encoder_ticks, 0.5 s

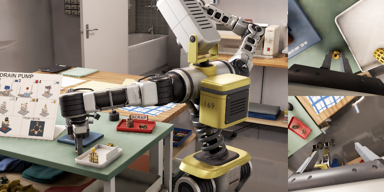R joints 145 62 -112 95 -63 115 -146, 370 -350 359, 0 0 -100, 0 -100 0, 110. L joints 81 69 -97 108 -98 76 -72, 400 330 16, 0 0 -100, -93 38 1, 23. Torso joints 445. Base. Camera -959 1225 704, 71 -65 -27, -68 -73 0
3695,2759,770,3129,1334,3353,383,110,2971,2832,940,3272,934,2918,1226,23,445,0,0,2048

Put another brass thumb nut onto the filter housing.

3695,2759,770,3129,1334,3352,383,110,3027,2851,985,3298,983,3005,1223,0,445,0,0,2048
